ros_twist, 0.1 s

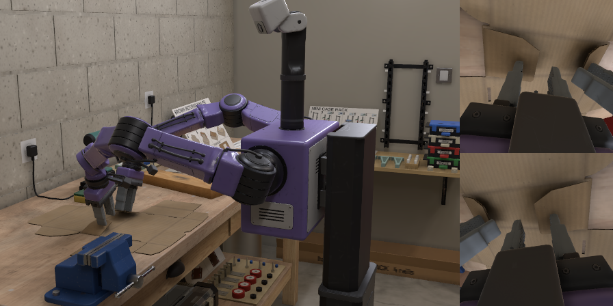R 619 -52 920, 6 34 -94, 3 -94 -34, 40. L 617 47 919, 8 -34 -94, 3 -94 34, 40. Base. Camera -398 1443 1487, 39 -90 -22, -92 -40 0

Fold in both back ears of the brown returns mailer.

right_twist: {linear: {x: -0.126, y: -0.062, z: 0.182}, angular: {x: -0.04, y: -0.07, z: 0.26}}
right_gripper: {position: 0.040}
left_twist: {linear: {x: -0.073, y: 0.036, z: 0.132}, angular: {x: 0.00, y: 0.00, z: 0.00}}
left_gripper: {position: 0.040}
cmd_vel: {linear: {x: 0.000, y: 0.000}, angular: {z: 0.00}}
